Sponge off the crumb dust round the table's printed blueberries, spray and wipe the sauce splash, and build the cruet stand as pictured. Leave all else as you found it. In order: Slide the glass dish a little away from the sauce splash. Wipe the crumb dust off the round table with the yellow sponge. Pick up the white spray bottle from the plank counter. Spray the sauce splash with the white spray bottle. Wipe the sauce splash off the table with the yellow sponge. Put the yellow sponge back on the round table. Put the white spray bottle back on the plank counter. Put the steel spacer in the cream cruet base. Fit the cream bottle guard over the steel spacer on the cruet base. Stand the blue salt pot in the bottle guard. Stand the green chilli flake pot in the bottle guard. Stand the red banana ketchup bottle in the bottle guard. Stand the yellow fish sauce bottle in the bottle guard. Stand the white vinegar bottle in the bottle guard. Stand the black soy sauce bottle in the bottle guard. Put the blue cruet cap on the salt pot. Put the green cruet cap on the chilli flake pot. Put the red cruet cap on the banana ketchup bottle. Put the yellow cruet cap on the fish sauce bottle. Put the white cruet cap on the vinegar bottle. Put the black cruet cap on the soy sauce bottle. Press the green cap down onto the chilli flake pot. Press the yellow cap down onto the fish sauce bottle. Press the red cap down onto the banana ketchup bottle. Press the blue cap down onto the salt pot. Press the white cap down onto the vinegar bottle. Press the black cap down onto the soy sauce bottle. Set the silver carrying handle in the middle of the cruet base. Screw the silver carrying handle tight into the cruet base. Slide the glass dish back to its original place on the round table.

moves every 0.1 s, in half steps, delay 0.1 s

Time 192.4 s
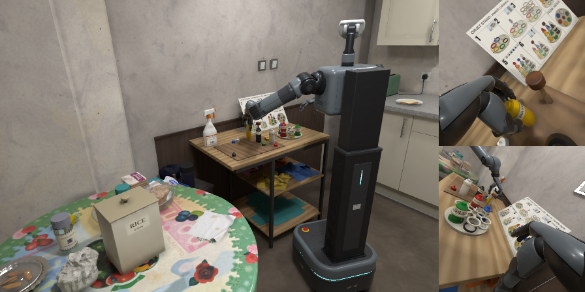C521 R667654812469595501405469504096t517487622i529606623m506607625r482607621e721597729 L543667756500600500524500403039t517482624i526426625m506427624r487460567e546603643

Lt500496500i500505500m500505500
Lt499500500i500501500m500501500
Lt500494499i500502499m500502499r500500499
Lt501488498i500505499m500504499r500500497
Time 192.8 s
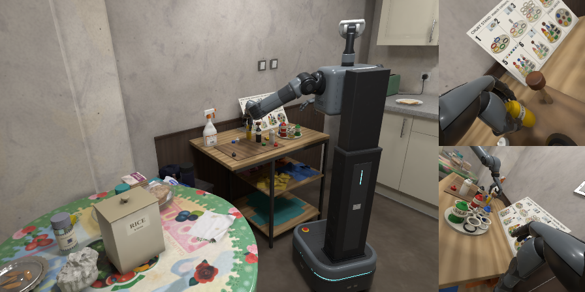C521 R667654812469595501405469504096t517487622i529606623m506607625r482607621e721597729 L543667756500600500524500403035t517481624i526429625m506430625r487460567e546603643

Lt502483497i499507499m500507498
Li499507499r500500497
L500492500t501484497i499510498m500509497r500500497
L500464500r500500497
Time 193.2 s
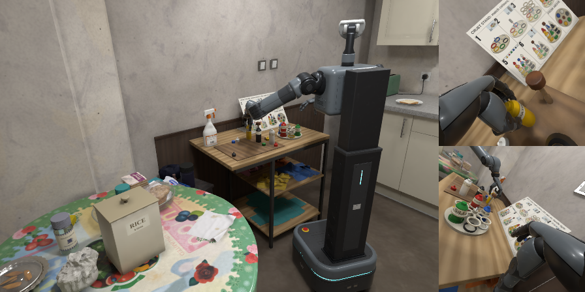C521 R667654812469595501405469504096t517487622i529606623m506607625r482607621e721597729 L543667756500600500524500403032t517478624i526429625m506430625r487460563e546603643

L500430500r500500497
L503404499r500500497e475452495
L505390499e474444497
L514388499r500499497
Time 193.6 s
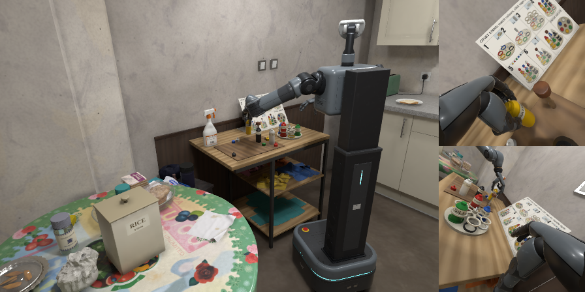C521 R666654812469595501405469504096t517487622i529606623m506607625r482607621e721598729 L543651756500600501525501403032t517479624i526430625m506430624r487460560e541594641

L531398499498502499500
L562430497498510499500
L593464496500520500500t502484496r500499499
L611490495500522500500
